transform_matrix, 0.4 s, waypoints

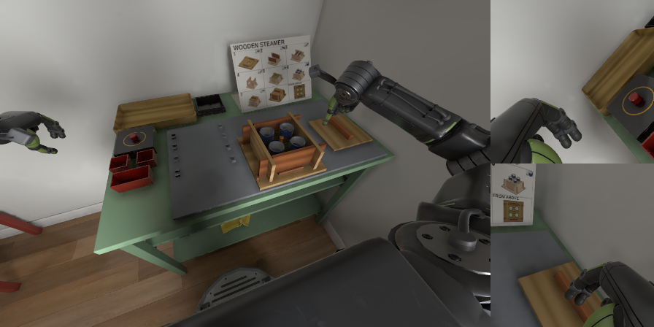R 484 -481 160, 16 -5 -99, 53 -84 13, 56, tips 15 7 124, 24 78 126, 7 80 125, -10 40 66, -22 39 59. L 592 358 194, 33 9 -94, -93 19 -30, 32, tips 15 -23 125, 24 -71 125, 6 -70 125, -10 -40 66, -22 -39 60. Base. Head -19 51. Camera 94 -26 521, 60 -21 -77, -33 -94 0
right matrix: 0.833 0.529 0.161 0.484 0.541 -0.839 -0.048 -0.481 0.110 0.127 -0.986 0.160; gripper: 0.056; thumb: 0.015 0.007 0.124; index: 0.024 0.078 0.126; middle: 0.007 0.080 0.125; ring: -0.010 0.040 0.066; little: -0.022 0.039 0.059
left matrix: -0.153 -0.933 0.325 0.592 -0.978 0.190 0.085 0.358 -0.141 -0.305 -0.942 0.194; gripper: 0.032; thumb: 0.015 -0.023 0.125; index: 0.024 -0.071 0.125; middle: 0.006 -0.070 0.125; ring: -0.010 -0.040 0.066; little: -0.022 -0.039 0.060
base: 0.000 0.000 0.000
head: -0.334 0.882

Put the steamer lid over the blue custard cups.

right matrix: 0.919 0.313 0.241 0.498 0.339 -0.938 -0.075 -0.534 0.202 0.151 -0.968 0.137; gripper: 0.035; thumb: 0.015 0.019 0.124; index: 0.024 0.069 0.125; middle: 0.007 0.069 0.124; ring: -0.010 0.040 0.065; little: -0.021 0.039 0.059
left matrix: -0.153 -0.933 0.325 0.592 -0.978 0.189 0.085 0.358 -0.140 -0.305 -0.942 0.194; middle: 0.006 -0.071 0.125; ring: -0.010 -0.040 0.065; little: -0.021 -0.039 0.059
head: -0.333 0.882
